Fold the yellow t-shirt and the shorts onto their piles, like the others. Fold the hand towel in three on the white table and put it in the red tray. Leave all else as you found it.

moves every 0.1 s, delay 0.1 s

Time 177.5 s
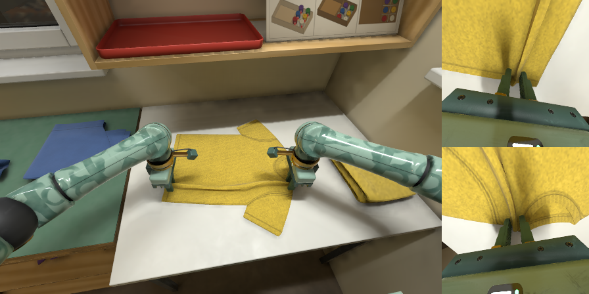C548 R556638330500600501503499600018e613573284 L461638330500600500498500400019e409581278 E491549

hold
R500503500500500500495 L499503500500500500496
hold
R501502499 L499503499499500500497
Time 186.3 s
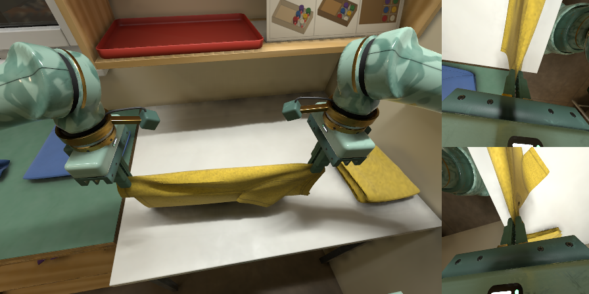C548 R549582307500600499493501600004e618543290 L453583300500600500508500400004e386542277 E491549

R496478487500498500500 L497477482500499500500
R496478487499498500500 L497478482499498500500
R497478487 L497478482499498500500e495482493
R497478486500498500500 L497478481e496484493
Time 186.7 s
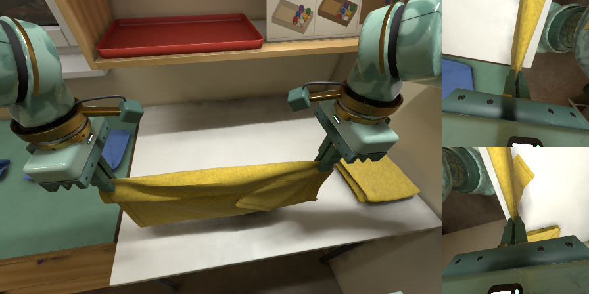C548 R547573302500600499490501600004e617536291 L451573292500600500510500400004e383534274 E491549

R496478486 L497477481500499500500
R496478486 L497478481499498500500
R496479486499499500500 L497479481499498500500
R497481487499498500500e499478498 L498481483
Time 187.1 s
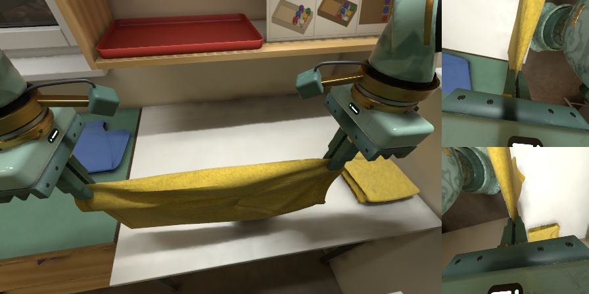C548 R546564296501600500489500599004e616529292 L450564284500600500512500401004e381526270 E491549

R497483489e500472492 L498483485500499500500
R498487491500499500500e502472489 L499487488
R499491494e503476488 L499491492
R500495497e502488493 L500495495
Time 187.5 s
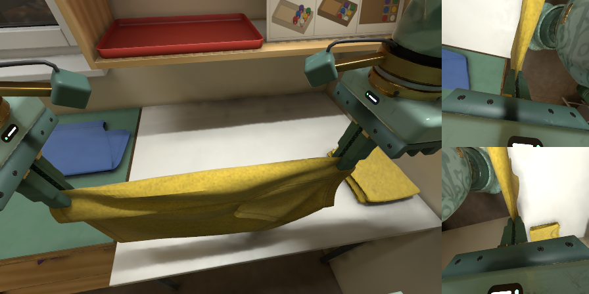C548 R545557292501600499487501599004e615518289 L449558279500600500513500401004e380520266 E491549

R500498499e501497498
Re500498499 L500500500
hold
R500499499500499500500 L500500499500499500500
